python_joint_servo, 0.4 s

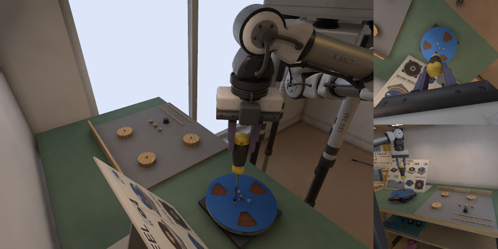R joints -49 109 70 94 68 108 97, 721 -12 232, -1 0 -100, -52 86 1, 31. Torso joints 549. Camera 1074 124 520, -66 -52 -55, -61 79 -1
arm.servo_j([-0.855, 1.902, 1.230, 1.637, 1.194, 1.880, 1.701])
arm.gripper.move(0.031)
torso.move(0.549)

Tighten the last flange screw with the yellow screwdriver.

arm.servo_j([-0.865, 1.960, 1.245, 1.611, 1.145, 1.861, 1.381])
arm.gripper.move(0.022)
